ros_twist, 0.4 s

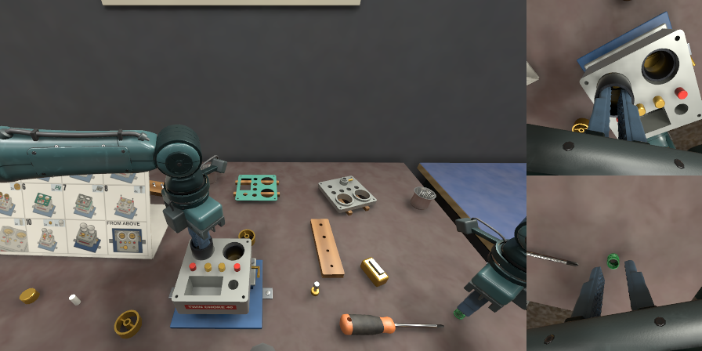R 332 -400 50, 1 1 -100, 50 -86 0, 26. L 412 122 134, 0 0 -100, -65 -76 0, 10. Base. Head 0 37. Camera 116 0 521, 80 0 -60, 0 -100 0

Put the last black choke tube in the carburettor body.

right_twist: {linear: {x: 0.000, y: 0.000, z: 0.000}, angular: {x: 0.00, y: 0.00, z: 0.00}}
right_gripper: {position: 0.026}
left_twist: {linear: {x: 0.000, y: 0.000, z: -0.024}, angular: {x: 0.00, y: 0.00, z: 0.00}}
left_gripper: {position: 0.015}
cmd_vel: {linear: {x: 0.000, y: 0.000}, angular: {z: 0.000}}
head: {pan: 0.00, tilt: 0.00}
